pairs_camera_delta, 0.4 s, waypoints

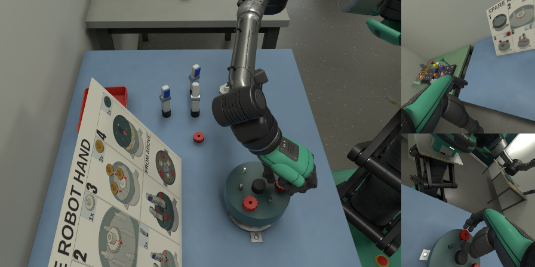R 156 90 663, -3 62 79, 97 21 -13, 27, tips 15 27 124, 24 68 126, 6 70 125, -10 42 56, -22 41 51. L 333 223 400, -2 62 78, 75 -51 42, 96, tips 15 12 123, 21 -106 124, 4 -106 125, -12 -107 122, -28 -104 102. Base. Camera 686, 2 -62 -78

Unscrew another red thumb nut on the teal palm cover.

R: position x=+0 y=-2 z=-1 rotation rx=-1.6 ry=+33.0 rz=+41.2 grip=+5 thumb thumb_x=+0 thumb_y=-2 thumb_z=+0 index index_x=+0 index_y=+3 index_z=-1 middle middle_x=+0 middle_y=+0 middle_z=+0 ring ring_x=+0 ring_y=-2 ring_z=+6 little little_x=+1 little_y=-1 little_z=+5 | L: position x=+0 y=-1 z=+0 rotation rx=-0.1 ry=+0.0 rz=+0.0 | base forward=+0 left=+0 turn_left=+0.0
